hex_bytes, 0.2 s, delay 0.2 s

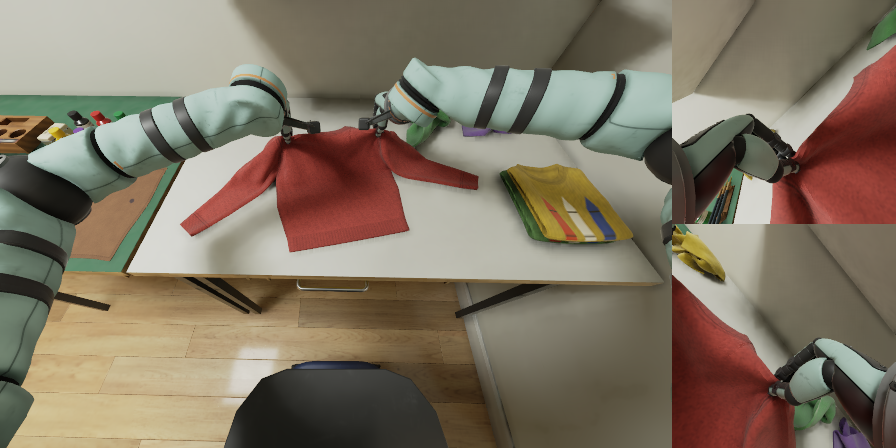R 98 328 463, -2 98 22, -10 -22 97, 0, tips 13 30 105, 18 40 105, 3 38 105. L -111 330 443, -2 98 22, 9 22 -97, 0, tips 13 -29 104, 18 -40 105, 4 -39 104. Base. Head 0 41. Camera 1215, 0 85 53, 100 0 0

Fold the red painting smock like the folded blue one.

7F77727017757F0824FFF80080080080080080080080080080286C70687F814834FFF800800800800800800800800800800800800800800
